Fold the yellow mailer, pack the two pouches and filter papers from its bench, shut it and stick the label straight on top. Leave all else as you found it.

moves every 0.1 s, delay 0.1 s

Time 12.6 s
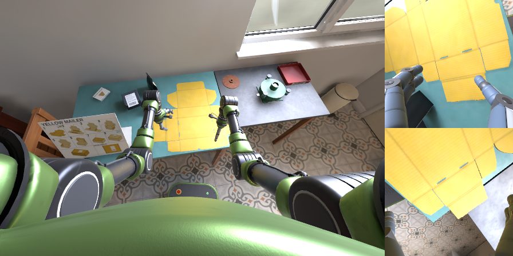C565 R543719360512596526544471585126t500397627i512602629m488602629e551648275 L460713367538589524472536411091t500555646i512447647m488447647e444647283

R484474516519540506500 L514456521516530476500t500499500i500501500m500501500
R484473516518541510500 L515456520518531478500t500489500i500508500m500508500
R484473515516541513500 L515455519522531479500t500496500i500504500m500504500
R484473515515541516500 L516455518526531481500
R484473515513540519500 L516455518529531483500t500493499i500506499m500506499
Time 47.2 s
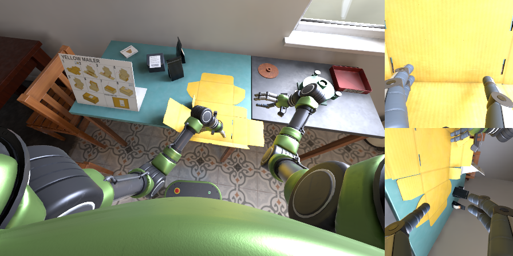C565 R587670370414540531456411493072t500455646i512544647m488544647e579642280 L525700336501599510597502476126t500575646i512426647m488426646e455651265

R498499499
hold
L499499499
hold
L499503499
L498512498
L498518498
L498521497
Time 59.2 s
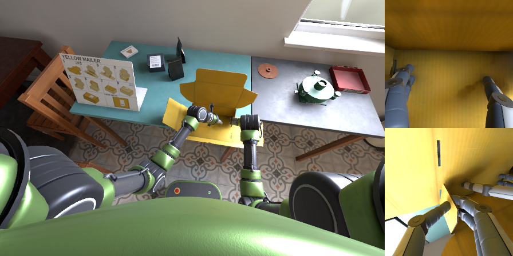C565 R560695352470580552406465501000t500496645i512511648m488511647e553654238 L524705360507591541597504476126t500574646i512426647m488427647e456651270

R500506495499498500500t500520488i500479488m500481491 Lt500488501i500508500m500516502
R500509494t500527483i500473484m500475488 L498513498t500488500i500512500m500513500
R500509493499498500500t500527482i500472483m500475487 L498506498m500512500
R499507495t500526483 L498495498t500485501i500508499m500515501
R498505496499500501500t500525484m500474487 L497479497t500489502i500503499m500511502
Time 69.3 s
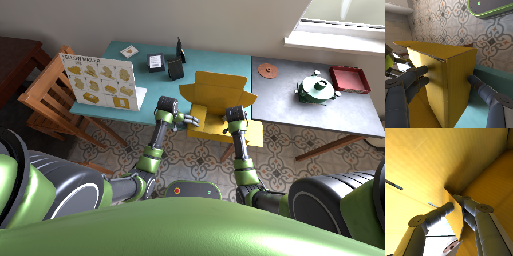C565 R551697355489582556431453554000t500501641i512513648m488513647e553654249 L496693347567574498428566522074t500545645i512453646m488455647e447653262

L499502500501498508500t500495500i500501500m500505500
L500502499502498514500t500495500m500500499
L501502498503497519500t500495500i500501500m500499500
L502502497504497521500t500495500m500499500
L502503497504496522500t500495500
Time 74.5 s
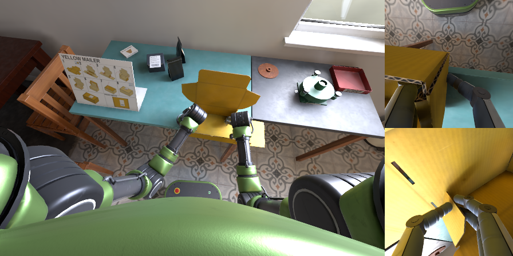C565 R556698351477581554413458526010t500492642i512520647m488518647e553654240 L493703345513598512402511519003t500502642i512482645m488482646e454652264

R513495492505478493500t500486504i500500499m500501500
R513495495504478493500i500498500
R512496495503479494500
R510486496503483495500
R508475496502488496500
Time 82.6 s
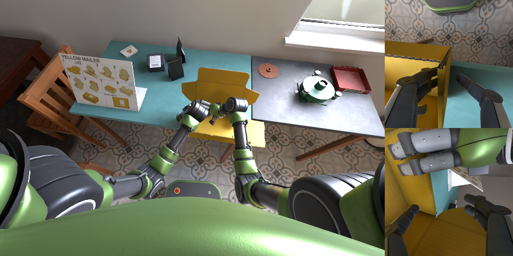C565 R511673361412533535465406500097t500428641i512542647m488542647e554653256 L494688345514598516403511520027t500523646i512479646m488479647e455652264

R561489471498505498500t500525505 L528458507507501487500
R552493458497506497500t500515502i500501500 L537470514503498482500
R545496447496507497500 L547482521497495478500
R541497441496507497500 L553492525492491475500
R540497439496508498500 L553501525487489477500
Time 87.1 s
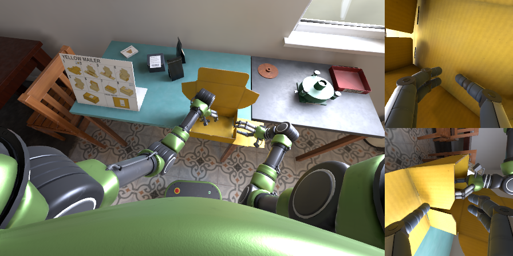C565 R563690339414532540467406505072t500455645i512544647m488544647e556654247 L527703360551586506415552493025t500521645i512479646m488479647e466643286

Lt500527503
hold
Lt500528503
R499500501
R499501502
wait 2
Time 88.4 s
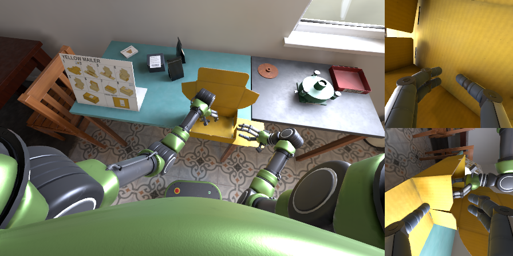C565 R568689326417527550475404511072t500455645i512544647m488544647e549654240 L527702360552585506415552493026t500522645i512479646m488479647e467643286

R531519438502511509500
R533522444503510509500
R536526454503509508500
R540533473503506505500
R543541490502504503500
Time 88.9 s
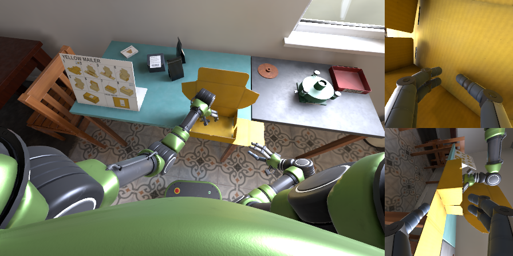C565 R580696306423516561488401510072t500455645i512544647m488544647e545653240 L527702360552585506415552493026t500522645i512479646m488479647e467643286

R536551502503501503500 Lt500527503
R526558507503501504500
R513561509504500505500
R505557512503500505500
R502544519502501503500
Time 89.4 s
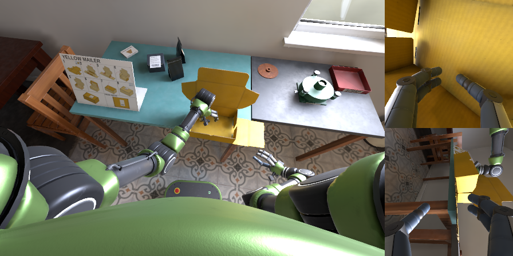C565 R592717307423507563494400504072t500454645i512544647m488544647e566653248 L527702360551586506415552493026t500522645i512479646m488479647e466643286

R502529527501501502500
R504515536
R506505539500501500500
R505501530
hold
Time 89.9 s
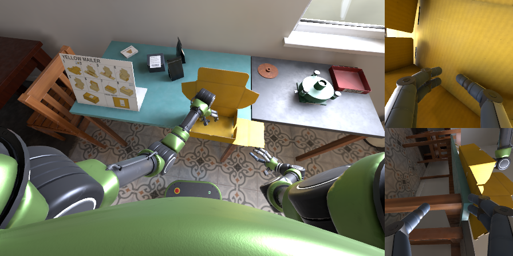C565 R594727320423503564497400502072t500454645i512544647m488544647e579649257 L527702360551586506415552493026t500522645i512479646m488479647e466643286

hold
R499500502
hold
hold
R499483501
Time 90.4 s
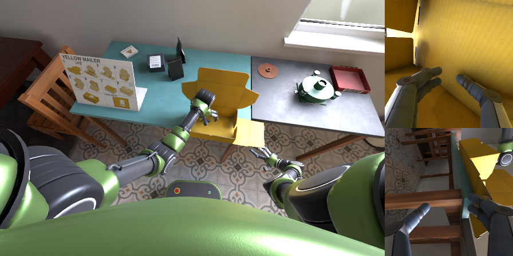C565 R594727321424504564497400502072t500454645i512544647m488544647e580649257 L527702360551586506415552493026t500522645i512479646m488479647e466643286

R499466500499501499500
R496452500498500498500
R491447501497499497500 L497512499
R486447503496498496500
R481449505496497495500 Lt500526503
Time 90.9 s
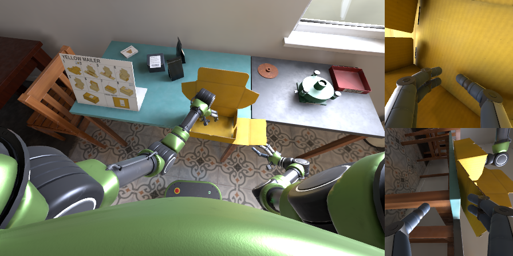C565 R593712321424508564494400505072t500454645i512543647m488544647e565653250 L527702360551586506415552493026t500522645i512479646m488479647e466643286

R476452509495495493500i500502500
R472456514495493492500
R469463522496490493500i500503500
R469470530498487494500
R468477536501483494500
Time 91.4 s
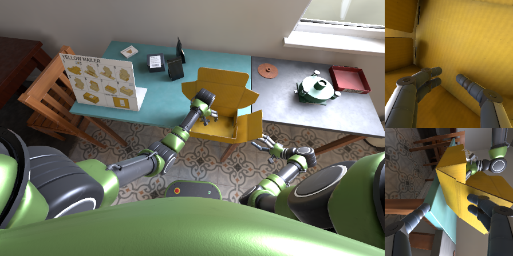C565 R583694326420520556484402511072t500454645i512543647m488544647e557654247 L527702360552585506415552493026t500522645i512479646m488479647e466643286

R467481538502480494500i500503500
R464485538503477494500i500503500
R463489535504477494500
R472493525503483496500
R483497514i500502500 Lt500526504
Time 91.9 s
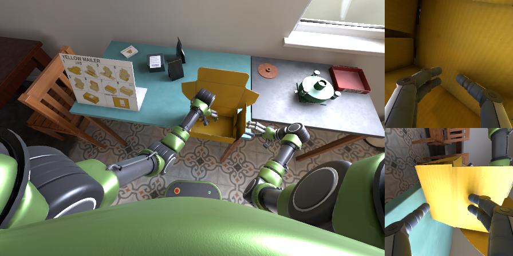C565 R568687341408526530473404500073t500454645i512545647m488544647e562652256 L527702360551586506415552493026t500522645i512479646m488479647e466643286

hold
hold
Ri500501500
hold
R495500502500498497500
R486500505501494493500i500500499 Lt500527503
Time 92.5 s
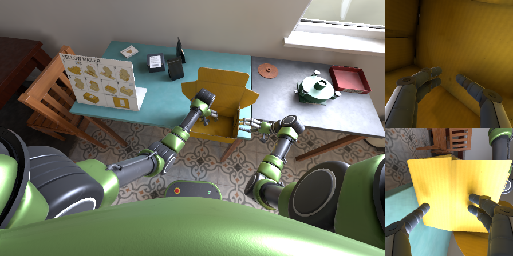C565 R567687342407526527473404499073t500454645i512546647m488544647e563652257 L527702360551586506415552493026t500522645i512479646m488479647e466643286

R481499507501493487500i500499500
R480500507501496480500
R482501505500500475500
R484503503500503472500
R485507502499505471500
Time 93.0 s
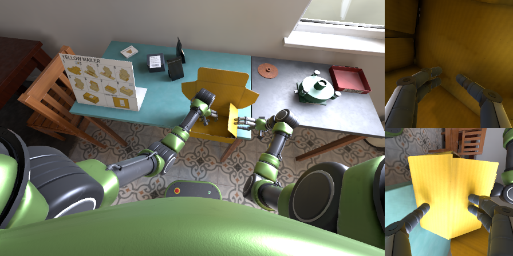C565 R560688344416549523449414497073t500454645i512545646m488544647e559653255 L527702360551586506415552493026t500522645i512479646m488479647e466643286

R487512502499506470500i500500501
R489513502499505475500
Lt500528503
R496505501500501492500i500498501
hold
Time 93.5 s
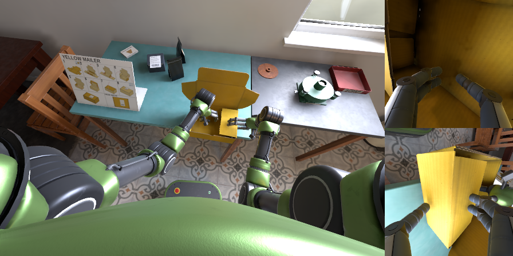C565 R558691344435571526426432501073t500454645i512546647m488544647e555654249 L527702360552585506415552493026t500522645i512479646m488479647e467643286

hold
Ri500498500
hold
R499501501500501499500t500504500i500501500m500496500
R498502500499502493500t500505500i500501500m500495500
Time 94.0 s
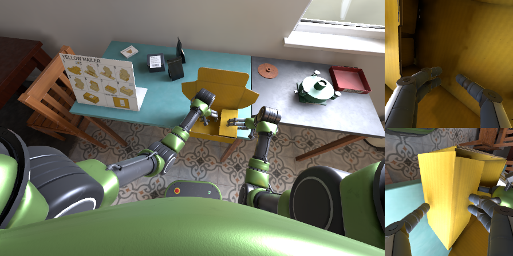C565 R557692344436572526425434501072t500455645i512545647m488543647e555654249 L527702360552585506415552493026t500522645i512479646m488479647e466643286

R496503500497503485500t500505500
R495504500496504480500t500505500m500500499
R495505500496504477500t500505500m500501500 Lt500529503
R495505500496504477500t500505500
R496506500496504478500t500505500
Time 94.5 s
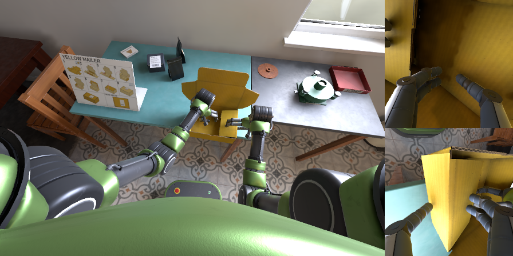C565 R557693344457587526412454507064t500463646i512547647m488541647e554654248 L527702360552585506415552493026t500522645i512479646m488479647e467643286

R496507500496504479500t500505500 L498512499
R497509500497504480500t500505500
R497510500497504481500t500505500
R499511500497503483500t500505500
R500512500497502487500t500505500
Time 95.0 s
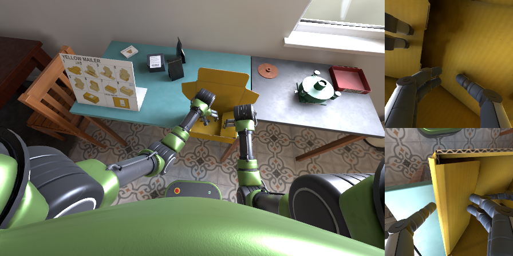C565 R556696343481595523404477514058t500469646i512547647m488542647e553654249 L527702360552585506415552493026t500522645i512479646m488479647e467643286

R502514500t500505500
R502514500499501496500t500505500
R503514500t500505499i500495500m500495500
R504513499i500494500m500494500
R504511499t500504499i500493500m500492500 Lt500530503
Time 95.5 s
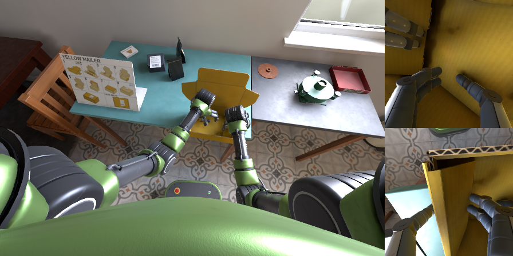C565 R557700343490597522402487516051t500475645i512545647m488541647e553654249 L527702360552585506415552493026t500522645i512479646m488479647e467643286

R504509500t500504499i500495500m500493499
R504507500t500504499i500496500
R504505500499500498500t500505499i500496500m500495500
R504503500499501497500t500505499i500495500m500494500
R503501500499501496500t500505499i500495499m500494500
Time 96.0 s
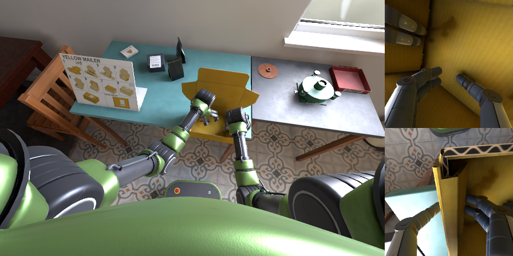C565 R559703343491597521402488516039t500481644i512538647m488535646e553654248 L527702360552585506415552493026t500522646i512479646m488479647e467643286

Rt500506499i500494499m500493499
Rt500506499i500494499m500492499 Lt500530502
Rt500506499i500494500m500491499
Rt500507498i500493499m500491499 L500500501
Rt500508497i500493499m500490498
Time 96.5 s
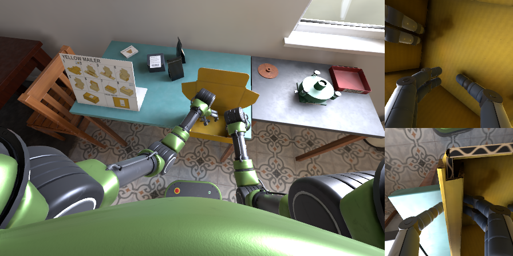C565 R560703342494598521402490517028t500487643i512533646m488531646e553654248 L527702360552585506415552493027t500523645i512479646m488479647e467643286

Rt500509497i500493499m500489498
Rt500509497i500492499m500489498 Lt500523502
Rt500510497i500492499m500488498 Lt500519502
Rt500511496i500491499m500487498 Lt500516502
Rt500512495i500490498m500487497 Lt500513502
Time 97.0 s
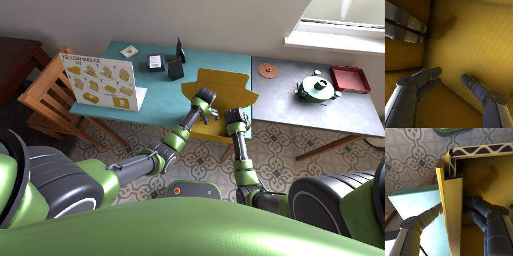C565 R560703342494598521402490517025t500488644i512531646m488529646e553654248 L528700360551586506415552493036t500532647i512479646m488479647e467643286

Rt500513494i500489498m500485497 Lt500511501
Rt500514493i500488497m500485496 L497511496t500510501
R500500499500500501500 L494519494t500508501
R501499498t500516493i500487497m500484496 L493525493t500507501
L494524493t500508502
Rt500517492i500487497m500483496
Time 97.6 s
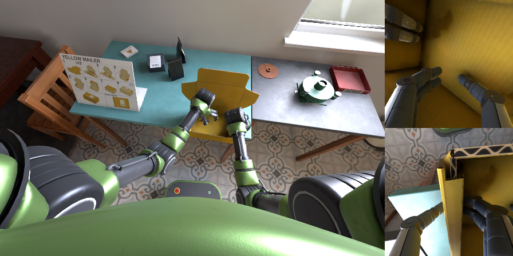C565 R560703342493598521402490517023t500488643i512529646m488528646e553654248 L526703360551586507414551493026t500521644i512479646m488479647e466644285

Rt500518491i500487497m500483495
Lt500520506
Rt500521490i500486497m500482495 Lt500522506
Lt500523506
R499499499t500522489i500486496m500482495 Lt500524507
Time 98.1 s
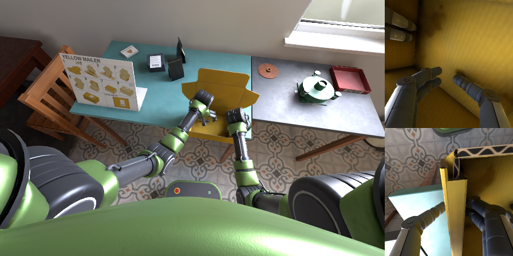C565 R560703342493598521402490517018t500490643i512526646m488524646e553654248 L525704360551586507414551493021t500517643i512479646m488479647e466644285

Rt500522488 Lt500525507
Lt500526507
Rt500523487m500485495 Lt500526506
Rt500525486i500487496m500483494 Lt500527505
Rt500526485m500482494 Lt500527505
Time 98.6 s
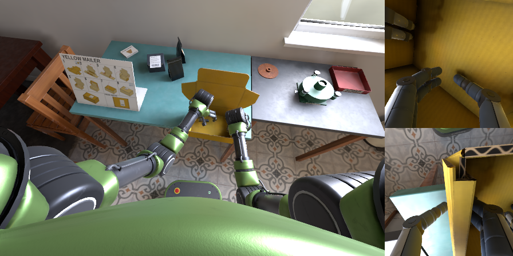C565 R561704342494598521402490517011t500492643i512521645m488520645e553654248 L525703360551586507414551493022t500518644i512479646m488479647e466644285

Ri500487496 Lt500528505
Rt500525484
Rt500527483i500491497m500485494 Lt500528505
Ri500490497m500484494 L503512494t500512504
L504497493499501498500t500497499i500506498m500506498
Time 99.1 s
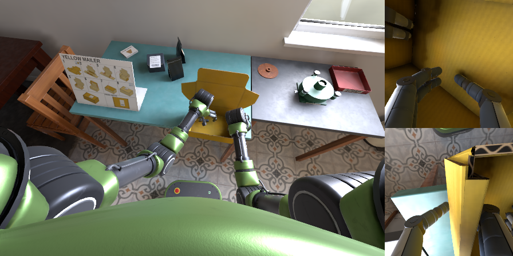C565 R561704342494598521402490517003t500495642i512516644m488515645e553654248 L525703360550586507414551493023t500519644i512479646m488479647e466644285

L505479493499502498500t500486495i500514496m500514496
Ri500489496m500483493 L507458495500502496500t500476489i500521492m500521492
Rt500524484i500486495m500481492 L512443497502503493500i500517494
Rm500480491 L526449496503507484500t500511505i500492503m500492503
Rt500520488i500488496m500482493 L543462496504510475500t500518508
